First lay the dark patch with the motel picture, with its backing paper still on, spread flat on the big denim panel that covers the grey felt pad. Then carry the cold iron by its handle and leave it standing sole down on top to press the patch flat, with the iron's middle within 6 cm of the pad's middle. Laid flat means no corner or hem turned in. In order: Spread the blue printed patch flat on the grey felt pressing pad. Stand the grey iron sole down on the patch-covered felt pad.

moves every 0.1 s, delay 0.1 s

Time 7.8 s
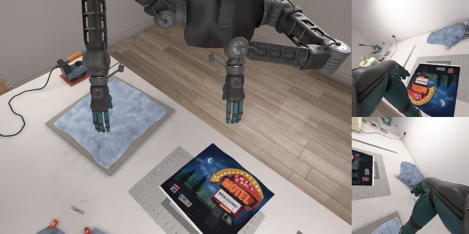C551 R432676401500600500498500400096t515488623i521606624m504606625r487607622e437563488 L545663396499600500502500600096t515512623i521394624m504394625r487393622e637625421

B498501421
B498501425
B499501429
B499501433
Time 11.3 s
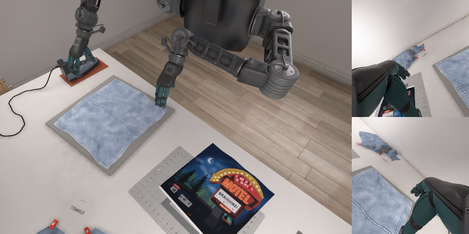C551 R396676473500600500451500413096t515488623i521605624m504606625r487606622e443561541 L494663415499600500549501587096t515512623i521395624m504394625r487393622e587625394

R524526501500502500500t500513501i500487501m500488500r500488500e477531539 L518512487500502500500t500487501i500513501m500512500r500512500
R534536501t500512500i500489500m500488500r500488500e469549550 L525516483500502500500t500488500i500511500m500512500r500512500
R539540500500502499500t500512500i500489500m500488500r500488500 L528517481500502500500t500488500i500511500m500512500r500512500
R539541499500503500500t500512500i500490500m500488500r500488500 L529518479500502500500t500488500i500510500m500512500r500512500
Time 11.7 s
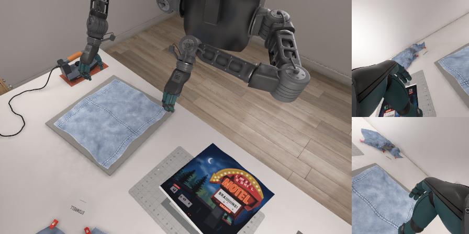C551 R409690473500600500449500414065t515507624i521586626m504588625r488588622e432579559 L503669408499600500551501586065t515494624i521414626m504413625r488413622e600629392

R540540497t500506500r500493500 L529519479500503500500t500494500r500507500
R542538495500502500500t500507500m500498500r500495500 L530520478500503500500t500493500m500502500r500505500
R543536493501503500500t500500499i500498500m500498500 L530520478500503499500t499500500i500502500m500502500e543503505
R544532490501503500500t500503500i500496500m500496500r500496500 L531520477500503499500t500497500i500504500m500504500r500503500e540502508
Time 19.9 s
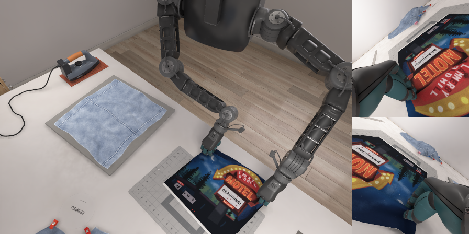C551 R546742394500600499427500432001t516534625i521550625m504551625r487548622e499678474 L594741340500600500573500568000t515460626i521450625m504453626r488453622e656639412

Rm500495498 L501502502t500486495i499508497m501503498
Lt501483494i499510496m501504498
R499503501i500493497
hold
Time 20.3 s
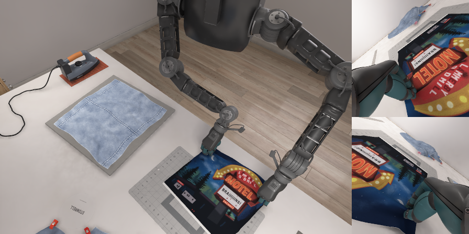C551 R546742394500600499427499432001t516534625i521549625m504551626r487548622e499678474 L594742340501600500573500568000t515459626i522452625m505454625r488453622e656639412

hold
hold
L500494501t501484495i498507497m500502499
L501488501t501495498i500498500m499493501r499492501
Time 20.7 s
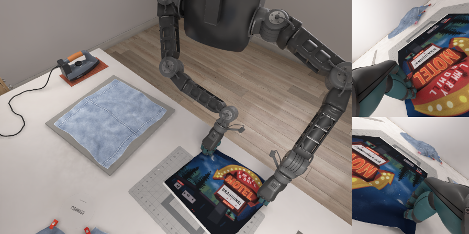C551 R546742394500600499427500432001t516535625i522550625m504551626r487547622e499678474 L594741340501600500573499568000t515459626i522452625m504454625r488453622e656639412

L501484500t500512500i501484502m499479501r499481501
L500485500t501519499i500476502m499471501r500473500
L499491500t500523499i499477500m500482500
Lt500515499i499484499m501488499r501489499
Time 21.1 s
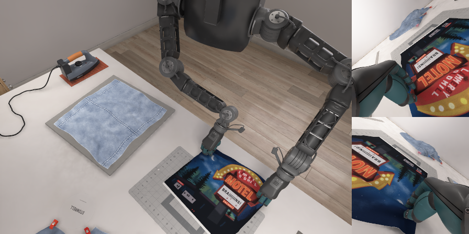C551 R546742394500600499427500432001t516535625i522550625m504551626r487547622e499678474 L594735340501600500573500568024t515472625i522435627m503431626r487431623e658637414

Lr500496499
Li500497499
hold
hold
L504504506500500501500
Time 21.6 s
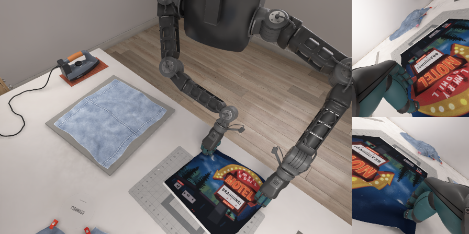C551 R546742395500600499427500432001t516535625i522550625m504551626r487547622e499678474 L594735340501600500573500568043t515482624i521424625m504424625r487424622e658636414

L507508512
L508510513499500501500
L504511510
L502511506
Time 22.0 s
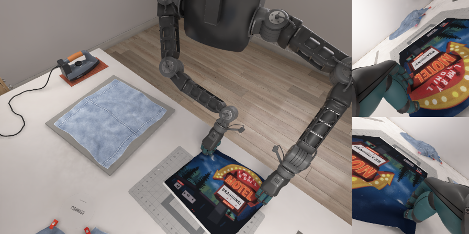C551 R546742394500600499427500432000t516535625i522550625m504551626r487547622e499678474 L596738344499600499573501568044t515483624i521424625m504424625r487424621e660636416

L501510503
L500506500
hold
hold
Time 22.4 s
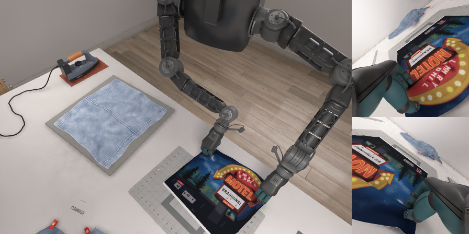C551 R546742394500600499427500432000t516535625i522550625m504551626r487547622e499678474 L597742345499600499573501568044t515483624i521424625m504424625r487424621e660637415

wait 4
Li499499500
L500502501
hold
hold
L500502501i500500501
hold
hold
L501503501m499499500
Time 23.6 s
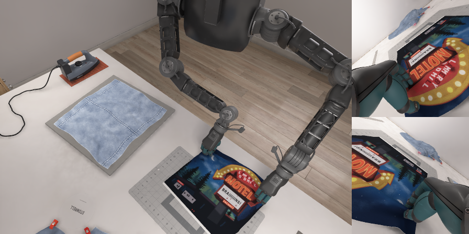C551 R546742394500600499427500432000t516535625i522550625m504551626r487547622e499678474 L596742345499600499573502568044t515483624i521425626m504424625r487424621e660638415

Li500499500
hold
Li500498500
hold
Li501498500m501500500
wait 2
L500502501t500495500i500505500m500505500r500505500
hold
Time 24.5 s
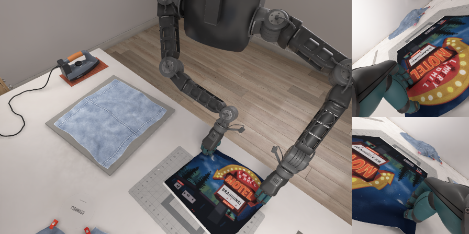C551 R546742394500600499427500432000t516535625i522550625m504551626r487547622e499678474 L597742345499600499573502568043t515482624i521424626m504424625r487424622e660638415

Lt500495500i500505500r500505500
Lt500495500i500506500m500505500r500505500
Li500506500r500505500
L501503502t500495500i499507499m500505500r500505500
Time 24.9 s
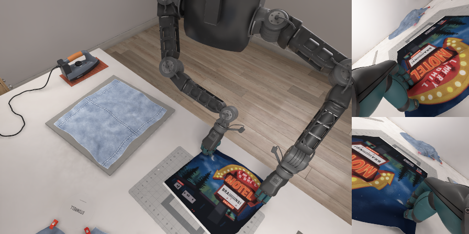C551 R546742394500600499427500432000t516535625i522550625m504551626r487547622e499678474 L596742345499600499573502568033t515477625i522427626m504431625r487432622e660638415

R499502502 Lt500495500i499508499m500505500r500505500
Lt500495500i500508499m500505500r500505500
Lt500494500m500505500r500505500
Lt500494500i500505500m500505500r500505500
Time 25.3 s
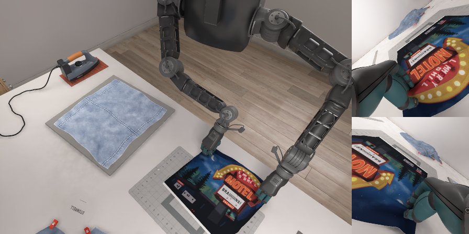C551 R546742394500600499427500432000t516535625i522550625m504551626r487547622e499678474 L597742345499600499573502568024t515474625i521434625m504435625r487437622e660638415

Lt500494499i500505500m500505500r500505500
Lt500493499i500506500m500505500r500505500
Lt500493500i500507500m500505500r500505500
L501502502i500507500m500505500r500505500
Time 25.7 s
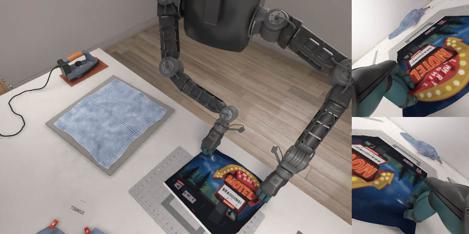C551 R546742394500600499427499432000t516535625i522550625m504551626r487547622e499678474 L596741345499600499573502568014t515469625i521438626m504441626r487444622e660638415

L501503502t500493499i500508499m500506499r500505500
Lt500498499i500509499m500507499r500506500
Li500507499m500502499r501506500
L501503502i500506499r501505499
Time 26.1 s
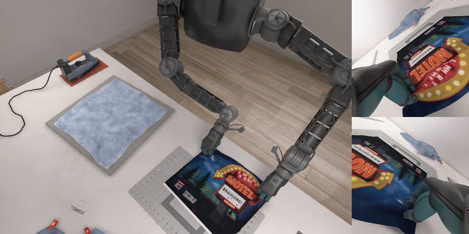C551 R546742394500600499427499432000t516535625i522550625m504551626r487547622e499678474 L596741345499600499573502568008t516468625i521447626m504444626r487450622e660638415

Li500506499
Lt500493498i499502499m500503499r500502499
Lt500489497i499504498m500504499
Lt500485495i499506497m500505498
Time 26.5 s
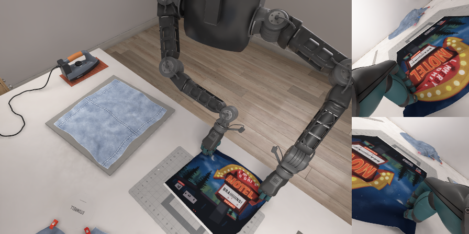C551 R546742395500600499427499432000t516535625i522550625m504551626r487547622e499678474 L596742345499600499573502568005t516467625i521449626m504445625r487451622e660638415

Lt500487496
hold
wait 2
R498496500500500501500t500515495 L500496500499499501500
R497487499498500502500t500514496i499494498 L499488499498499502500t500490497i499506498m500503499
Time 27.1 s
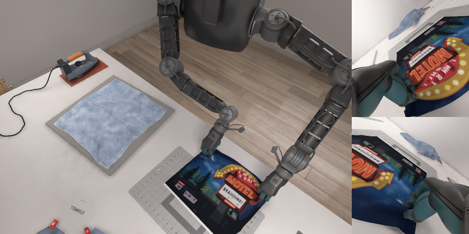C551 R546742395500600499427499432000t516535625i522550625m504551626r487547622e498678474 L596741345498600499573502568001t516464624i521449625m504446625r487452622e660637416

R496475498496501504500t500512496m500496498 L497476497497500503500t500491497i499505498
R493466496495500506500 L493466495496500505500t500492498
R488458494495500507500t500511497 L487459494494500506500
R481454493494500507500i499494498e480487490 L481455494494500506500
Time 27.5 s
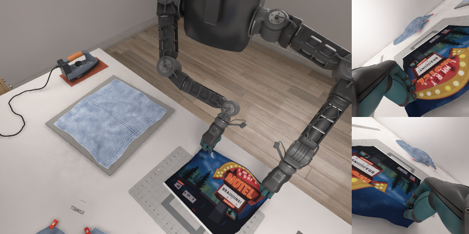C551 R544731393493600493427491432000t516536625i522550626m503551626r487547622e496676473 L594730344493600494572509568001t516463624i521448625m504447625r487452622e663634418

R477452493494500507500m501497499e476485490 L477452493494500507500r500501500
R475452493494500507500e476483490 L475452493494500507500
R475452493494500507500e474476487 L475453493493500507500
R474453493494500507500e473473487 L474453493493499507500
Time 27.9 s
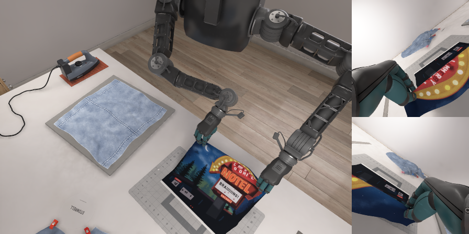C551 R534710390484597484429477434000t516536625i521551626m504550626r487547622e486670468 L584710341484597484571523567000t515463624i521448626m504447625r487452622e667630421

R473454493494500507500e475477491 L473454494494499507500
R472455495494499507500e477485497 L472455496494500507500
R468457498494499507500 L469457498494500506500t500494498
R464460501495500506500 L464460501495499506500
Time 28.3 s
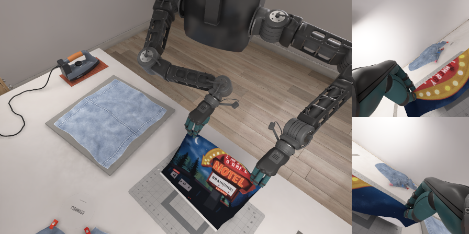C551 R521690387474593475432464436000t516536625i521551626m504550626r487547622e475661465 L572690338474593475568536564000t515463624i521448626m504447625r487453622e667628422

R459465505496500505500 L460465505495499505500
R456469509496499504500 L458470510496499505500
R453476513497499504500e457488518 L455476514497499504500
R451481516498499503500e457489523 L453481517497499503500
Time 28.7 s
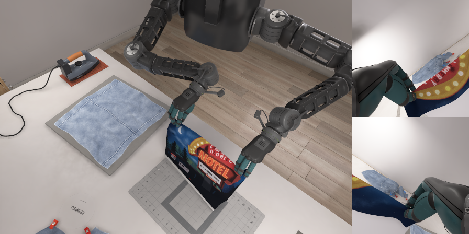C551 R501674390468589468436455438000t516536625i521551626m504550626r487547622e456655470 L552674342467589469564545562000t515463624i521448625m504447625r487453622e662630416

R450487519498499502500e457493530 L451487520498499502500
R450493521e458495535 L451493523499499501500
R449497523e460496539 L452497525
R449498523500499500500e462495543 L452498525500499500500e466511479
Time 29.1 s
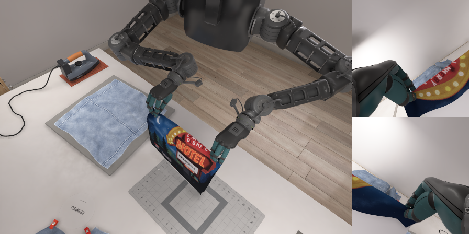C551 R482670398467588466438452438000t516536625i521551626m504550626r487547622e442652480 L534670350466588466562548562000t515463624i521448625m504447625r487453622e654633410

R450499524e464493547 L451498525500498500500e462511479
R450499524500499500500e468491550 L451498525e458512480
R450499524500499500500e472489552 L452499525500499500500e456513482
R450499524500499500500e475488554 L452499525500499500500e454512485
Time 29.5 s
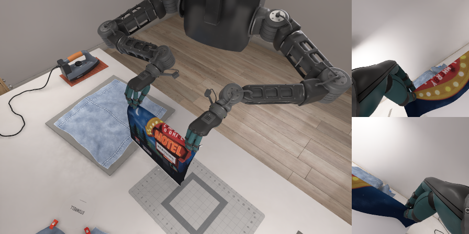C551 R461670408467588466439452437000t516536625i521551626m504550626r487547622e427649500 L513669361467588466561547564000t515463624i521448625m504447625r487453622e638638401

R449498524500499500500e480485555 L452499526499499500500e451511488
R449498524500499500500e484483556 L452498526499499500500e449509491
R449499524500499500500e489481556 L452499526500499500500e448507493
R449499524500499500500 L452499525500499500500
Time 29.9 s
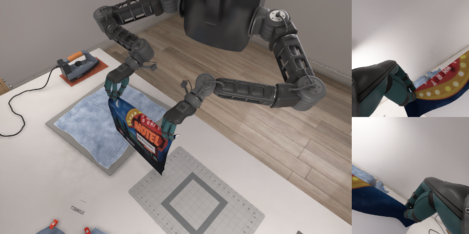C551 R437669419468588465440452436000t516536625i521551626m504550626r487547622e417641529 L490669373468588465560548564000t515463624i521448625m504447625r487453622e612643395

R450498524500499500500 L452499525500498500500
R450498525500499500500 L452498525
R449499525500499500500 L452499525500499500500e447501508
R448499524500499500500 L452498525e448498511
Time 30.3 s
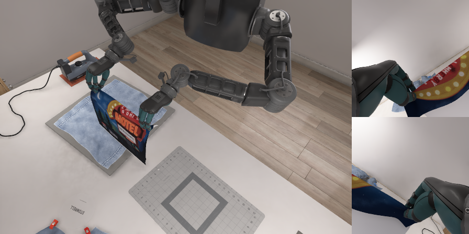C551 R418668428468588465441453434000t516536625i521551626m504550626r487547622e416635545 L472668383468588465559547566000t515463624i521448625m504447625r487453622e594646396

R448499524 L452498525500499500500e448498515
R448498524499499500500 L452499525500499500500e449498519
R449498524 L453499525e449497523
R449498524500499500500 L453499525499499500500e451494526
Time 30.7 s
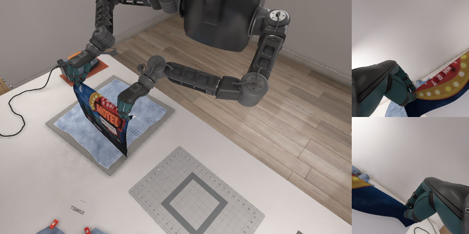C551 R397668438469588464442452434000t516536625i521551626m504550626r487547622e419627561 L451668394469588464558547567000t515463624i521448625m504447625r487453622e572645402

R450499523500499500500 L454499524500498501500e454484526
R453499522 L456498522e457483528
R460499518500499500500 L463498518e465488527
R468499514 L472500514
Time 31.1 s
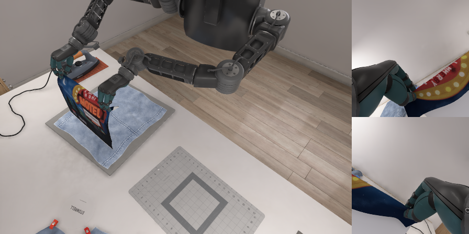C551 R377667447470588464443453433000t516536625i521551626m504550626r487547622e423622569 L432667404469588464556547568000t515463624i521448625m504447625r487453622e552640413

R482499508 L485500507499500500500
R494500503
hold
hold
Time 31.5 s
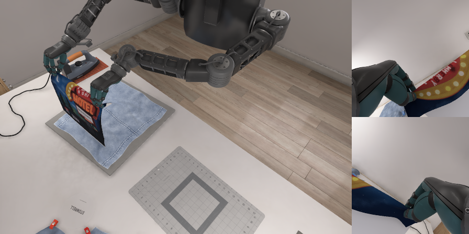C551 R371667450470588464444453432000t516536625i521551626m504550626r487547622e423621571 L426667407469588463556548567000t516463624i521448625m504447625r487453622e544638420

hold
L501501498
hold
hold
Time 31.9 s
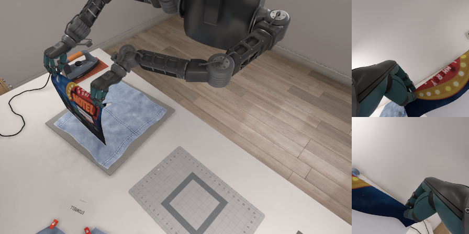C551 R370667450470588464444453432000t516536625i521551626m504550626r487547622e423621571 L426667407469588463556548567000t515463624i521448625m504447625r487453622e544638420

hold
hold
hold
hold
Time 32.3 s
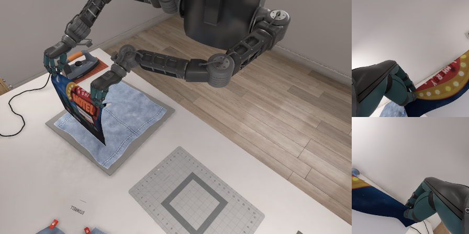C551 R370667450470588464444453432000t516536625i521551626m504550626r487547622e423621571 L426667407469588463556548567000t515463624i521448625m504447625r487453622e544638420

hold
R501500493499499501500 L504500494501498500500
R502500486499497501500 L508501490501497500500
R504501483500496500500 L511502489500497500500
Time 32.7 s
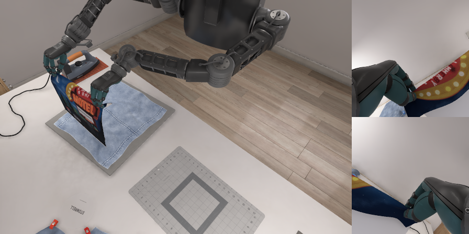C551 R371667449470588463445452432000t516536625i521551626m504550626r487547622e423622570 L427667406470588463555548569000t515463624i521448625m504447625r487453622e544638420

R506503486500497500500 L513503492500497499500
R509507495501498499500 L514507501502497498500
R513513506503498498500 L516512509503498498500
R516519518504499497500 L518519519504499497500
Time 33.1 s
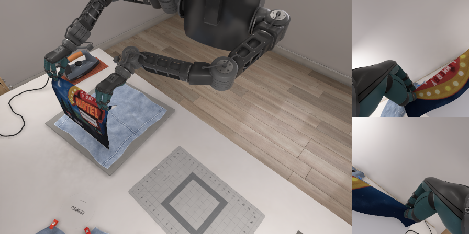C551 R375670445473589463447454428000t516536625i521551626m504550626r487547622e422623568 L433670406473589464553545572000t515463624i521448625m504447625r487453622e548641417

R519524527505500497500 L520524527505500496500e508511496
R521528532506500496500 L521527531506500496500e507512498
R521532532507500495500 L521529531506500495500e507515500
R521534532508500494500 L521532531507500494500e506517502
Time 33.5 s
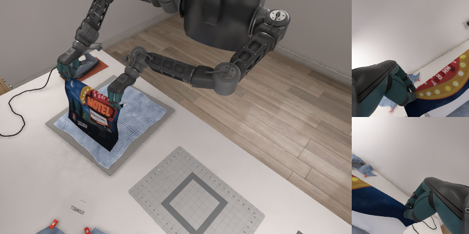C551 R383681457478593470445463425000t516536625i521551626m504550626r487547622e426618575 L442681419478593471555536575000t515463624i521448625m504447625r487453622e551647416

R521536532509500493500 L521535531508500494500e505519504
R521537532509500493500 L521536531509500494500e505519505
R521539532509500493500 L520536531509500493500
R520540530510500493500 L520537530510500492500
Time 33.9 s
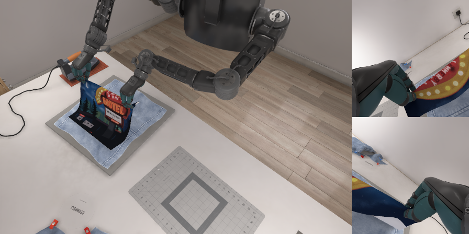C551 R391694469485597480443476422000t516536625i521551626m504550626r487547622e428616578 L450695431486597481557524578000t515463624i521448625m504447625r487453622e553653417

R519541529511500492500 L519538528511500492500
R518542527512500491500 L518540526512500491500e504519509
R516542524513500491500 L516541524512500491500e503517509
R513541520513500491500 L513540521513500491500e503517510
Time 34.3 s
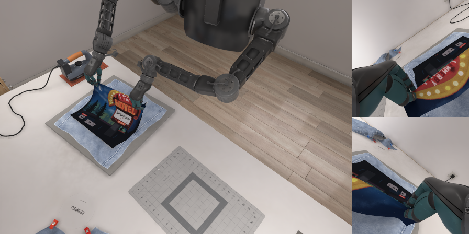C551 R400712482497600496441495419000t516536625i521551626m504550626r487547622e428615579 L458712443498600498559503581000t515463624i521448625m504448625r487453622e555662421

R511538517512500491500 L511537517512500491500e503516511
R509532513509500493500 L509532513509500493500e503513510
R506527509505500497500 L506527509
R502521505500500501500 L503520504500500501500
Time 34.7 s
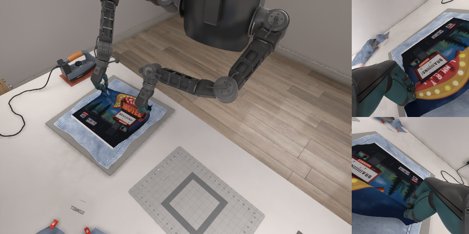C551 R405727489508599511442514420000t516536625i521551626m504550626r487547622e425619574 L463727450509599512558485580000t515463624i521448625m504448624r487453622e556668426

R500516501496500503500 L501515501496500503500e505511506
R499512500495500504500 L500512499494500504500e505511507
R499512500495500504500 L500512499494500504500e505511507
R499511499494500504500 L500511498494500504500e505510506
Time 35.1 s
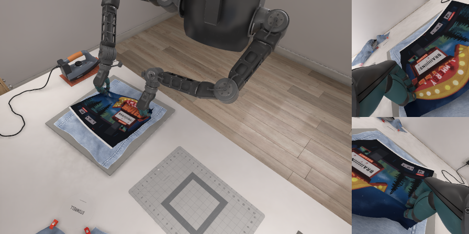C551 R405733489504600506441508419000t516536625i521550626m504550626r487547622e424622573 L463733451505600507559492581000t515463624i521448625m504448625r487453622e558673429

R499511499494500504500 L500511498494500504500e505510507
R499511501495500504500 L500509499495500504500e505510507
R500510501496500504500 L501508500496500504500e505509506
R501507501 L502506500497500502500e504506503
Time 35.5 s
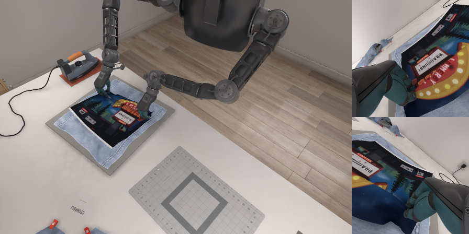C551 R404737488498600498441497419000t516536625i521551626m504550626r487547622e424624572 L462737450499600499559501581000t516463624i521448626m504447625r487453622e560677431

hold
hold
hold
hold
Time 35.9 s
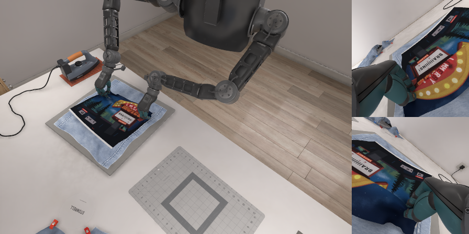C551 R404738488497600497441496419000t516536625i521551626m504550626r487547622e424625572 L462738450497600497559504581000t516462624i521447626m504447625r487453622e561678432

hold
hold
hold
Rt500517494i499490496m500495497 L502502500t501487496i499510497m500503499
Rt502528488i498483493m500491496 L502503500t502476490i498516493m501506497
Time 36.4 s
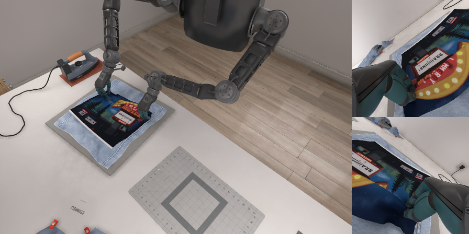C551 R404738488497600497441496419000t516536625i522551626m504550626r487547622e424625572 L462738450497600497559504581000t516462624i521447626m504447625r487453622e561678432

R500503502t504537482i497478490m501489494 Lt504468484i498522490m501509496
Ri497478489 Li500523489
Rt504536481i498478489 L503504499t506468484
Lm500508496
